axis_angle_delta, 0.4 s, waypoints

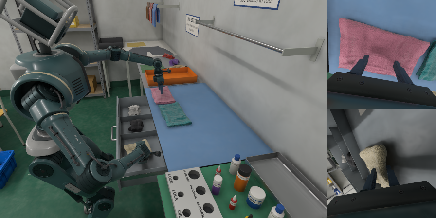R 368 -69 709, -1 71 -70, -2 -71 -71, 28. L 588 415 853, 10 -1 -99, 0 -100 1, 70. Base. Camera 327 -861 1472, 18 83 -52, 98 -22 0

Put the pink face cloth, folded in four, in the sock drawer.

right position: 0.0 -0.2 -0.1
base: 0.0 0.0 0.0
